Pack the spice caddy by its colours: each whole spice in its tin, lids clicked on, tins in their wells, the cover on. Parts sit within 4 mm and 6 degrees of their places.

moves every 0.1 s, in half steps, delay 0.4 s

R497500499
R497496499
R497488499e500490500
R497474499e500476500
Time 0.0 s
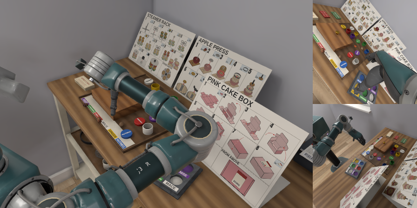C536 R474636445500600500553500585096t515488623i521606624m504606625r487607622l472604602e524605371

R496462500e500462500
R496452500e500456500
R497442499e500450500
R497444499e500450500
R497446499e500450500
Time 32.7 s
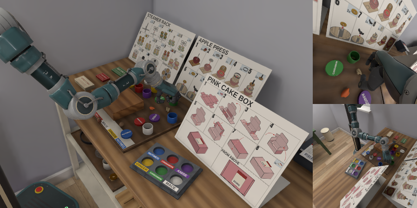C536 R517686509500600500600500508020t517523606i517571607m507543574r490540566l478539559e435639445

R498512500
hold
hold
Ri499500501
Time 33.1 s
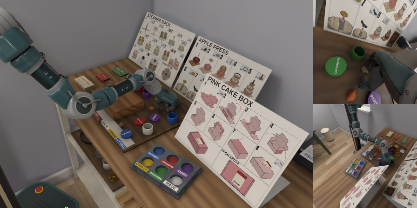C536 R517694509500600500600500506020t517523606i517571607m507543574r490540566l478539559e433640447

Rt500502501i500498501
Rt500505501i500496501
hold
Ri501495500
Ri501495500
Rt501502499i501495500
Rt501503500i500495501
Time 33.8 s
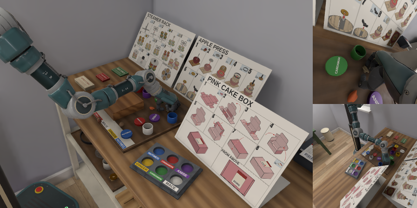C536 R517695509501600500600499506017t517524607i517569607m507543574r490540566l478539559e433640447

Ri500496500
Rt500503500i500495500
Rt500500499i500499499
R496498498t500502499i500498499m500500497r500500498l501501498
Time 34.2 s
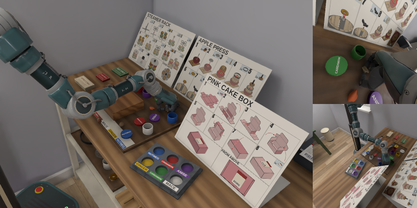C536 R517695509500600500600500506009t517528606i518562607m507543574r490540566l478539559e433640448

R496486498r500500497
R496466504t500503499i500497499m500500497r500500497l501500497
R492434519500494500500i501496499m500500497r500500497l500500498
R484412539500488500500
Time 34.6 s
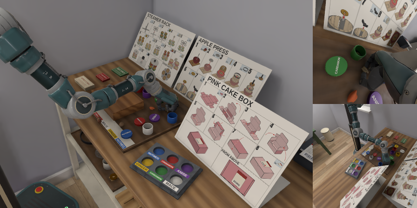C536 R517695509501600500600499506007t517529606i518560607m507543574r490540566l478539559e433640447

R478398560500482500500m500500497r500501498l500501498e527480517
R471404576500478502500
R464434597500470502500
R457476614500466500500m500501499r499501498l500500499
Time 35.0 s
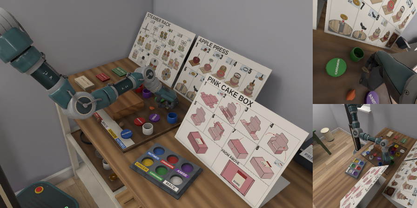C536 R516689510500600500600500507006t518531606i518561608m507543570r490540562l479539556e434639447

R456506620500464500500
R459516613500466500500
R468518585500474500500
R477514554502482500500
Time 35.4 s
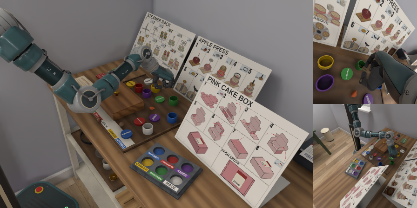C536 R511671525500600500598500522006t518531606i518561608m507543567r491541560l479540554e438636452

R488506523
R495500508
hold
hold
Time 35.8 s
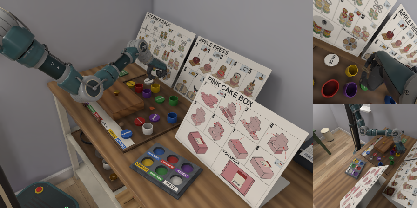C536 R503674549500600499590500544006t518531606i518561608m507544567r490541559l478540554e437634467

hold
R496512498
R496526498
R496540498
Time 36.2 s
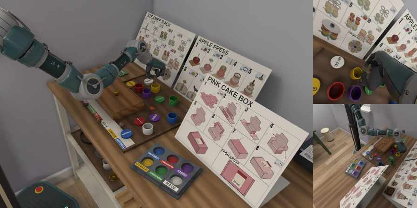C536 R503674550500600500589500547006t518531606i518561608m507544567r490541559l478540554e437634468

R498544500
R498540500
R498528500
R498514498t500501500i500495497
hold
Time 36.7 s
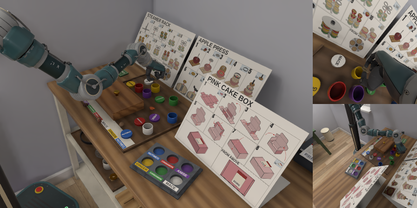C536 R502680550500600500589500547006t518531606i518561608m507544567r490541559l478540554e436635468

R496498500
hold
hold
Rt500501499i500498499
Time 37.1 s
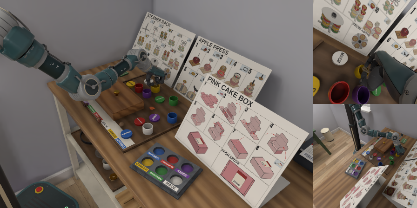C536 R503686550500600500588500547006t517531607i518560608m507544567r490541559l478540554e435636468

R498496500t500500499i500499500
Rt500499500i500501500
Rt500498500i500501499
Rt500497500i500502499
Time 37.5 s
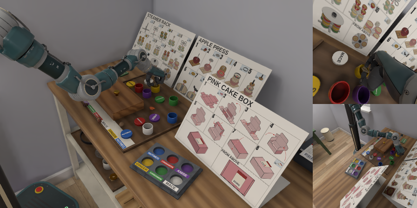C536 R502685550500600500589500546006t518531607i518560608m507544567r490541559l478540554e435636468

R498494498t500496501i500503500
R496482498t499492501i499509500m500499503r500500502l500500502
R492464497500496500500t499491501i499511500m500499505
R473446491500482498500t499494500i499508500m500500505
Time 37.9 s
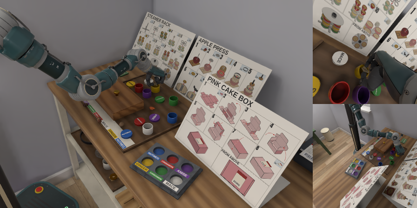C536 R503685551500600500589500546008t517530607i518562608m507544567r490541559l478540554e435636468

R452436481498466500500t499498499m500500504r500500502l500500502
R430444473498452500500t500500499
R419458470500444500500r500500502e514500419
R411480467500440502500m499500501r500500502l501500502
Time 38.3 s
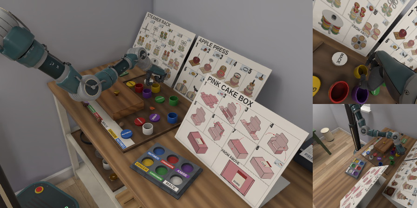C536 R502681550500600500588500548022t517520608i517572608m507543570r490541561l478540555e436636466

R411492467500440502500r500500502
R411498467500440502500m500500501r500500502
R411500467500438502500l500499501
R411500467500438502500r500499501
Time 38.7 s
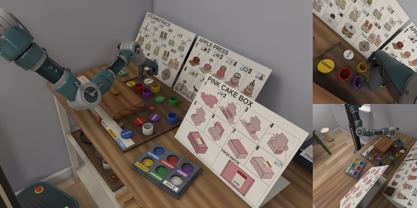C536 R490671546501600500571499571024t516520607i517574608m507543573r490541563l478540557e437637454

R411500467500438502500r500499501
R411500467500440502500
R413500467500440502500l501500500
R411500467500440502500
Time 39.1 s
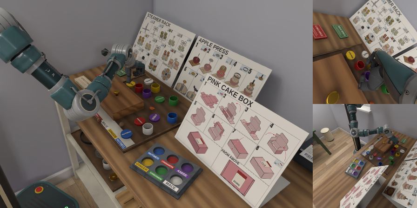C536 R473670539501600500536500593024t517520607i517574608m506543574r490541565l478540559e438635439

R411500469500438502500
R411502467498438502500
R413502467498440502500
R413508467500440502500
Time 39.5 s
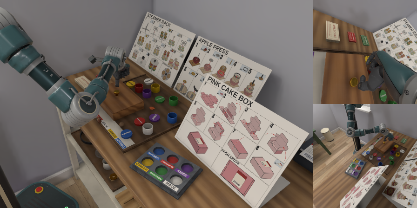C536 R456670533501600500496500600024t517520607i517574608m506543574r490540566l478539559e440631429

R413514467500440502500
R415526470500442502500
R422532472500446502500e489514509
R440530478500460500500
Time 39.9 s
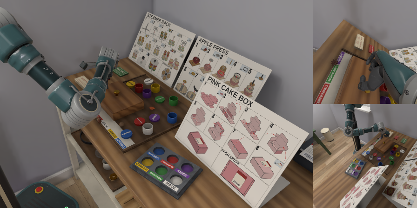C536 R439671526501600500455501589024t517520607i517574608m506543574r490540566l479539559e442628425

R461520484500474500500
R479510492500486500500
hold
hold
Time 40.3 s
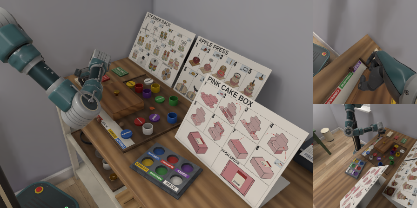C536 R421676520500600500421500562024t517520607i517574608m506543574r490540566l479539559e441629426

hold
R500510500
R502524500500502502500
R504544498
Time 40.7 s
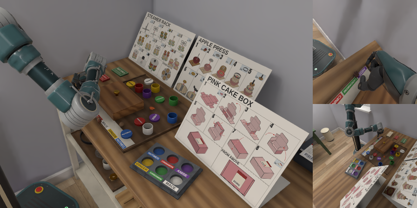C536 R417678518500600500416500555024t517520607i517574608m506543574r490540566l479539559e441630427

R506556499502502502500
R504556498502502502500
R502546498
R500534498
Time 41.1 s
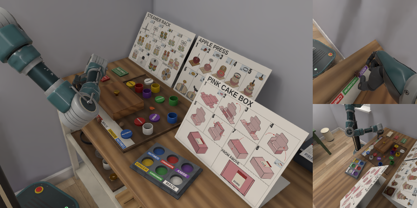C536 R418681519499600500417499555024t517520607i517574608m506543574r490540566l479539559e440630427

R498524498
R496512500
hold
R498500500
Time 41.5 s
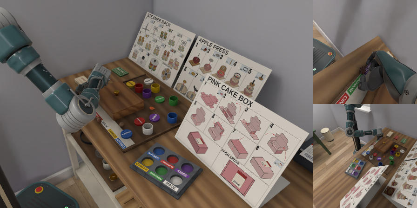C536 R419692518498600501417498556024t517520607i517574608m506543574r490540566l479539559e437633427

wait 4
R498500498
hold
hold
hold
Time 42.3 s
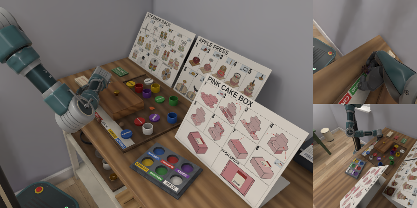C536 R419694518498600501417498556024t517520606i517574608m506543574r490540566l479539559e436634427

hold
hold
R498502500
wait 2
Rt500503500i500497500
Rt500505500i500495500
Ri500495500
Ri501495500
Rt501502500i501495500
Rt501502500i501495500
Ri500497500
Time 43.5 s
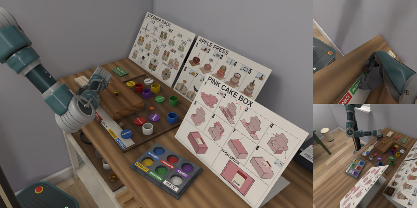C536 R419694518498600501417498556019t516523606i517570608m506543574r490540566l479539559e436634427

Rt500501500i500498499m500500499r500500499
R498498498m500500497r500500497l500500497
R498488498t500502499i501496498
R502470500502502500500t500503499m500500497r500500497
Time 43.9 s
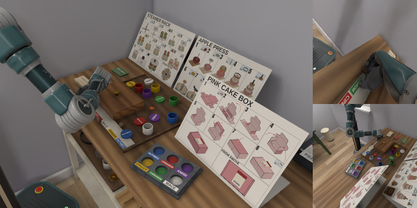C536 R419694518498600501417498556015t517525606i518565608m506543574r490540566l479539559e436634427

R514444505502508500500m500500497r500500497l500500498
R529424509500516500500
R549410515500524500500i500496499m500500497r500501498l501501498
R567410519500532500500
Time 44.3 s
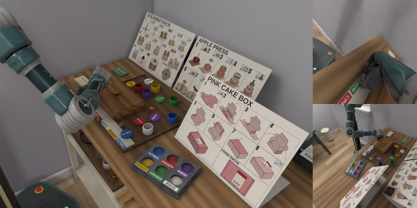C536 R419693518498600501417498556014t517526606i518565607m506543572r490540563l479539557e437633427

R588432525500542500500
R604460530500548500500t500502499m500501499r500501499l500500499
R613484533500554498500e507498513
R615494533500556498500e502504518
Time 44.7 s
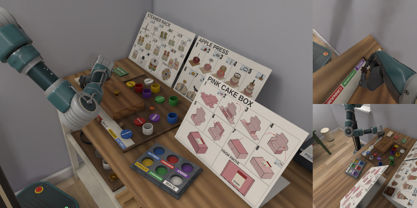C536 R427678520498600502425497566012t517527606i518564607m506543568r490540560l479540555e441629425

R615498533500556498500
R618500532500556498500
R617502534500556498500
R615504533500556498500
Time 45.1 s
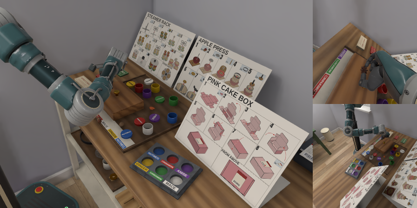C536 R451670527499600502456497590012t517527607i518564607m506544567r490541559l479540554e445626427

R612508531500554498500
R600516528500548498500
R574518521500536498500
R545514514500524496500
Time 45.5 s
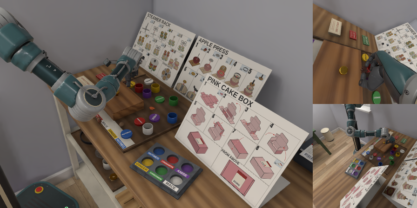C536 R475671534499600502493498600012t517527607i518564607m506544567r490542559l479540553e446626434

R520506506500512496500
R504502500
hold
hold
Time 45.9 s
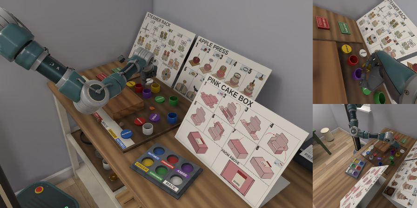C536 R492674539499600502519498598012t517527607i518564607m506544567r490542559l479540553e447627443

R496512500
R496526498
R496542496
R496548496
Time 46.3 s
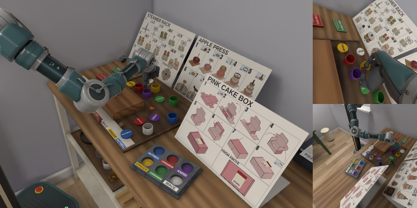C536 R493674539501600503521497598012t517527607i518564607m506544567r490542559l479540553e447627443

R494544497
R496530500
R498512500
hold
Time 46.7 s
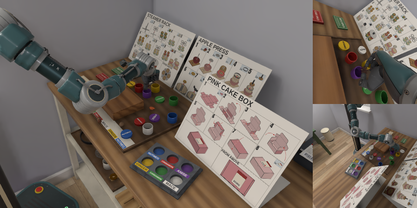C536 R493680538501600502521498598012t517527607i518564607m506544567r490542559l479540553e446628443

hold
R496498500
hold
hold
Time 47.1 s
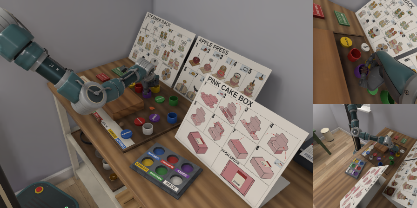C536 R492686538501600502521497598012t517527607i518564607m506544567r490542559l479540553e444630445

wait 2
R496496500i500498500
Rt501500500i500499500
Rt500499500i500501500
R498496500t500498500i500502500
Rt499497500i500503499
R498494500t499497500i499503500
R496484498t499495500i499507500m500499503r500500502l500500502
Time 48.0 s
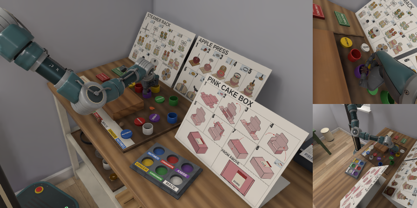C536 R492686538501600502521497598013t518527607i518564608m506544567r490542559l479540553e444630444

R491468493500498500500m500499505r500500503l500500503
R470454475500490498500m500500506r500500503l500500503
R446450453498482496500m500500504
R422460432499476494500r500500502l500500502
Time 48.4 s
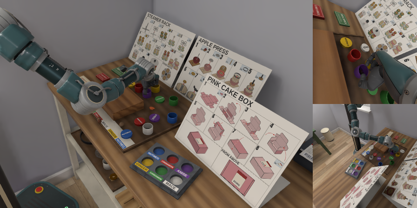C536 R492685538501600502521497598017t517524607i517567607m506544567r490542559l479540553e444630444

R413474421497474494500m500500501
R406490416497470494500r500500502
R406496417499470494500
R405500419498470496500r500499501l500499501e481460404
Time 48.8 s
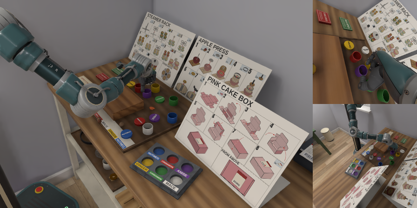C536 R486676532503600502513497599023t517520607i516573608m506544573r490541563l478540557e445627431

R406500417499470494500r500499501e479454410
R406502417499468494500e476446413
R408504417501468494500l501500501e474442419
R413512421501472494500
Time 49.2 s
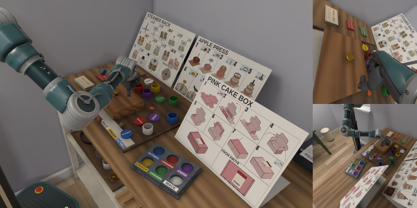C536 R468674515508600502493498600023t517520607i516573608m506544574r490541565l478540558e442620411

R421518428500474496500
R439518448498480496500
R461514468498488498500
R481508486
